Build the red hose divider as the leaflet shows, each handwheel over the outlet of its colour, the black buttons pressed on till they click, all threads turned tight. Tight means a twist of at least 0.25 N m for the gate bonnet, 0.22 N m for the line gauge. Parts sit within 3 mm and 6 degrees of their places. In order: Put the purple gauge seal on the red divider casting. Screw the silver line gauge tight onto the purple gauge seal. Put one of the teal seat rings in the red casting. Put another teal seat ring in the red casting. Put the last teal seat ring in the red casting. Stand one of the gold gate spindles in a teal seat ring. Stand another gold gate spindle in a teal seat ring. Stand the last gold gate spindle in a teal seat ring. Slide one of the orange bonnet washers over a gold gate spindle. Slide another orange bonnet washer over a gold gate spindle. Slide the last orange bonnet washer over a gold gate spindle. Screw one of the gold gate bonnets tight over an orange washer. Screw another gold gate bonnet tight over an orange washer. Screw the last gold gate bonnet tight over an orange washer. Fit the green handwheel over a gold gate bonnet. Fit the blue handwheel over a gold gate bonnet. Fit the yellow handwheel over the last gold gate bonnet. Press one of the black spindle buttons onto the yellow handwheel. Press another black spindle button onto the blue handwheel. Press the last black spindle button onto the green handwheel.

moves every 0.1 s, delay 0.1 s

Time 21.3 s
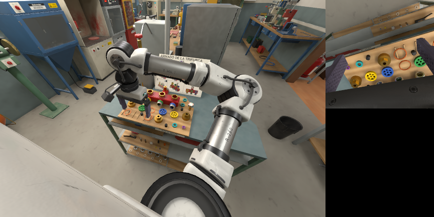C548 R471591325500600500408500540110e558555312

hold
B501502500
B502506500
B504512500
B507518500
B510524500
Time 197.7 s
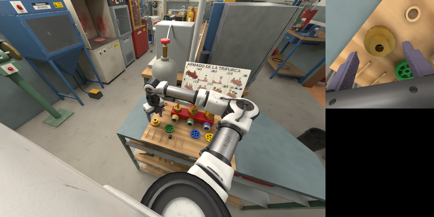C548 R488635353500600500581500559069e567575309

R500508500
R499516500
R499525500e500516501
R500526500
R500521500
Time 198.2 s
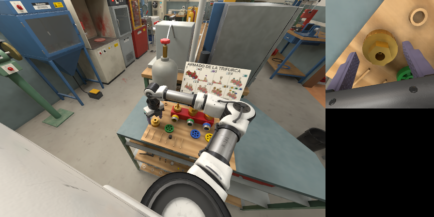C548 R488645352500600500581500559069e567581309

R500512500
R500505499
hold
hold
R500500500500500500482
hold
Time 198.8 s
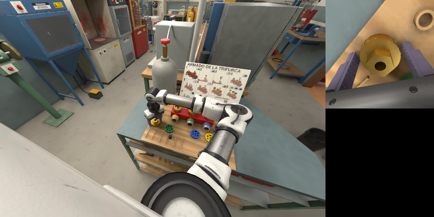C548 R488648352500600500581500559069e567583309

R500501500
hold
hold
hold
R500500500500500500493
R500500500500500500504
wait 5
R501493501500497500500
R503485502500493500500
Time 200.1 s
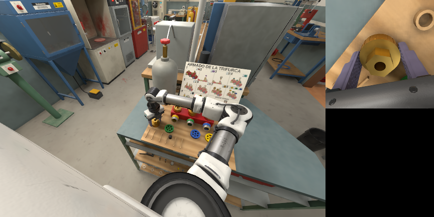C548 R488648352500600500581500559057e567582309

R509477505500480500500
R515473507500466500500
R519471509500457500500
R520472510500454500500
R520473511499453500500e508494492
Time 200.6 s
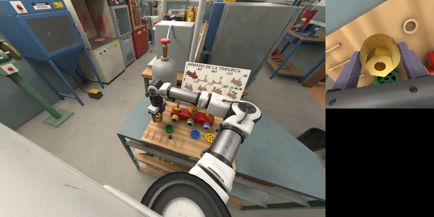C548 R494635356500600500540500591057e571575306

R520474510499453500500
R520474510500452500500
R520473510500452500500
R521472510500453500500
R520473510500453500500
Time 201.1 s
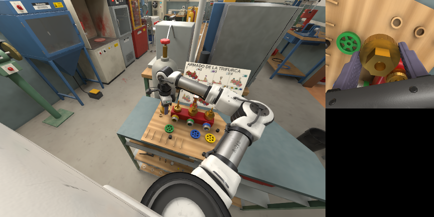C548 R505622361500600500457500591057e574572302

R520474510500453500500
R520475510499453500500e502487495
R521481510499453500500e502484494
R520487510500452500500
R520493510500452500500
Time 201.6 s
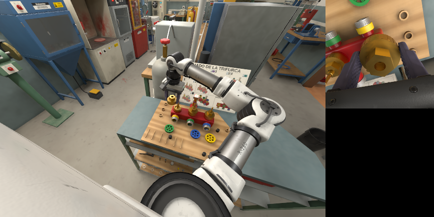C548 R516610366500600499404500528057e575566299

R520498510500454500500
R517504509500460500500
R514509507500467500500
R508514504500480500500
R503516501
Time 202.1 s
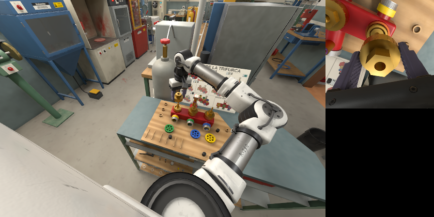C548 R524612371500600500410500457057e577571298

R500511499
hold
hold
hold
R499503500
R499509499
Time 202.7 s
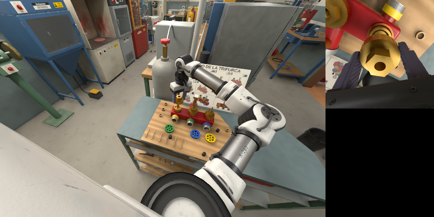C548 R524616371500600500410500456057e577572298

R500516498
R501520499
R500521500
R500519500
R500515499
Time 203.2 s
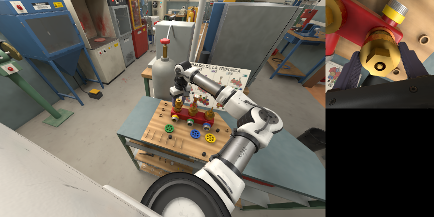C548 R524625370500600500410500456057e578577298

R500511500
R500509500
R500508500
hold
hold
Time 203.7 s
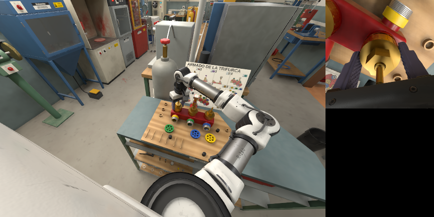C548 R524630370500600500410500457057e578579298

R500500500501522500490
R500500500501545499500
R499500500500556499500
R499500500500557499500e500501500
R499500500500557499500
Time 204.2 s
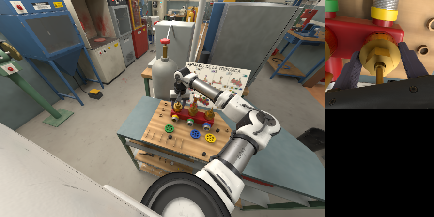C548 R524630370499600500401500516057e578579298

R500500500500557499500
R500500501500557499500
R500500501500557499500
R500500501500557499500
R500500500500557499500
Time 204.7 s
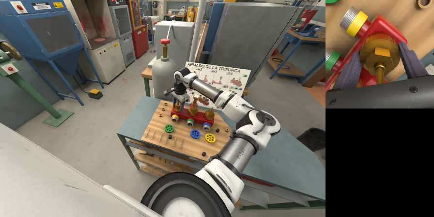C548 R524630371499600500463500593057e578578298

R500500500500557499500
R500500500500557499500e500500500
R500500500500557500500
R501500500500558500500
R501500500500558500500
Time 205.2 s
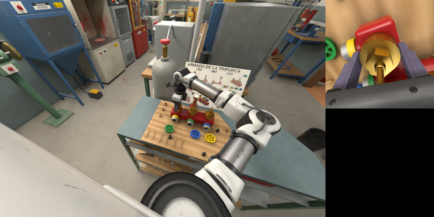C548 R524631371500600500560500580057e578578298

R501500500500557500500
R501500500500557500500
R501500500500557500500
R501500500500557500500
R501500500500557499500e500501500
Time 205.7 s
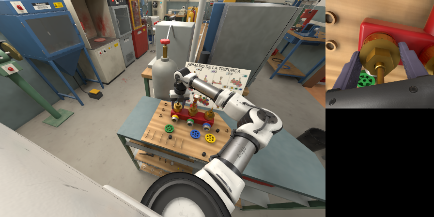C548 R524631371500600500599500489057e578576298

R501500499500557499500
R500500499500557499500
R500500499500557499500
R500500499500557499500
R500500499500557500500
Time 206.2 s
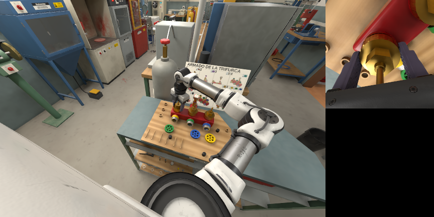C548 R525631371500600500542501409057e578575297

R500500499500557500500
R500500499500557500500
R500500499500554500510
R500500500500535500508
hold
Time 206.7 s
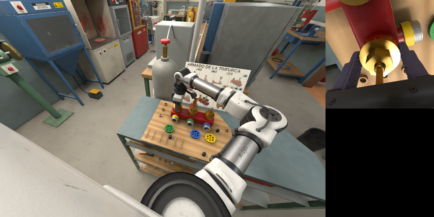C548 R525631370500600500448500414057e578573297

R500500500500502500500
hold
hold
R500500500500496500500
R500500500500477500500
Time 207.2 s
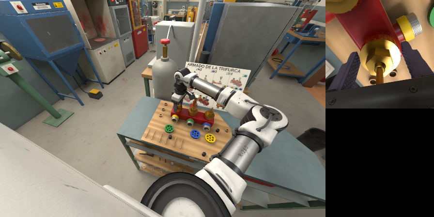C548 R525631370500600500444500417065e578573297

R499500501500456500500
R499500501500445500500e499506502
R499500500500443500500
R500500500500442500500
R500500500500442500500
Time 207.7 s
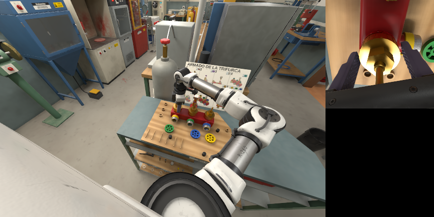C548 R524630371500600500534500406065e578574297

R500500500500443500500
R500500500500443500500e499506502
R500500500500443500500
R500501500499442500500
R500500500500442500500
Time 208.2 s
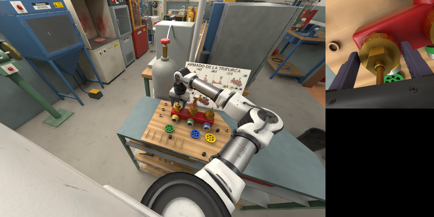C548 R524631371500600500596500471065e578576298

R500500500500443500500
R501500500500443500500
R500500500499442500500
R500500500499442500500e501505499
R500500500500443501500
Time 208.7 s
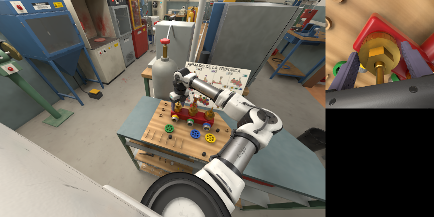C548 R524631371500600500574500568065e578577298

R500500500500443501500
R500500500500443500500
R500500500500442500500
R500500500499442500500
R500500500499443500500e500504500
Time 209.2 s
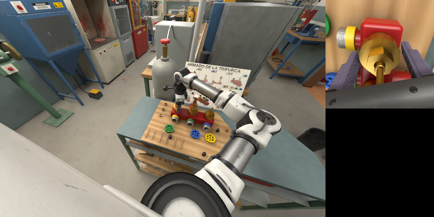C548 R524631371500600500469500595065e578578298

R500500500500443500500
R500500500500443500500
R500499500500442500500
R500500500499442500500
R500500500499443500500
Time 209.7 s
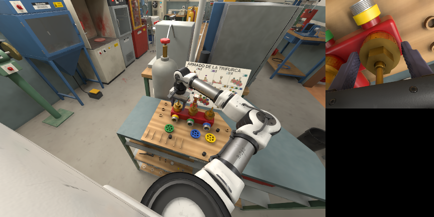C548 R524630371500600500405500532065e578578298

R500500500500443500500
R500500500500446500500e501504499
R500500500500465500500
hold
R500501500500498500500
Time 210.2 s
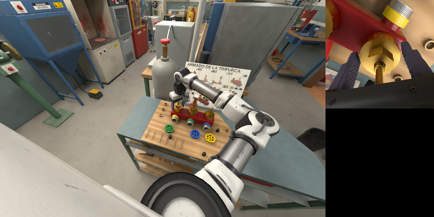C548 R524631371500600500412500453065e578580298

R500500500500500500483
hold
hold
hold
hold
hold
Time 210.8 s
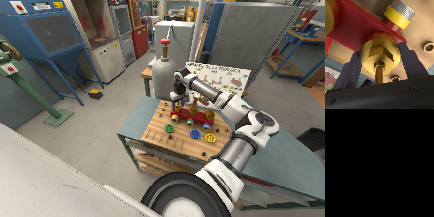C548 R524631371500600500412500452057e578580298

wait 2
R500500500500523500500
R500500500500546500500
R500500500500557500500
R500500500500557500500
R500500500500558500500
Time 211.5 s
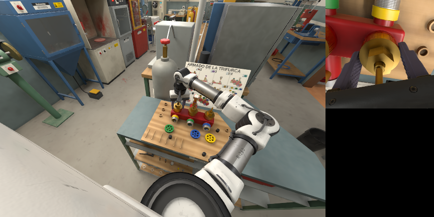C548 R524631371500600500401500513057e578579298

R500500500500558500500
R500500500500558500500e500500500
R500500500500557499500
R500500500500557499500
R500500500500557499500e500500500
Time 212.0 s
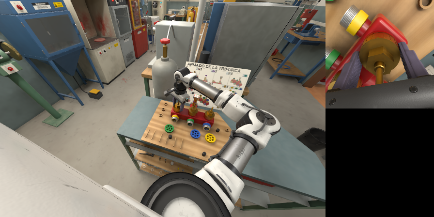C548 R524630371500600500460500592057e578578298

R500500500500558499500
R500500500500558499500
R500500500500558500500
R500500500501557500500
R500500500501557499500
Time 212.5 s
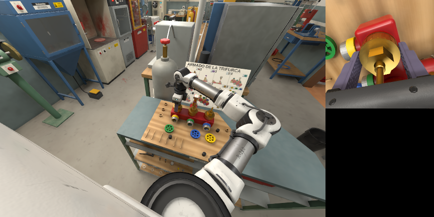C548 R524631371500600500559501581057e578577298

R500500500500558499500
R500500500501558499500e500500500
R500500500501557499500
R500500500500557499500
R500500500500558499500
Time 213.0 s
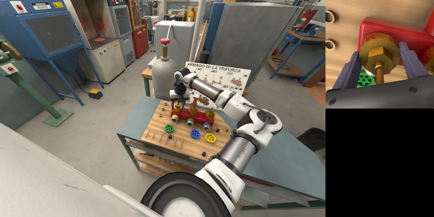C548 R524631371499600500600501491057e578577297

R500500500500558499500
R500500500500557499500
R500500500500557499500
R500500500500558499500e500499500
R500500500499558499500
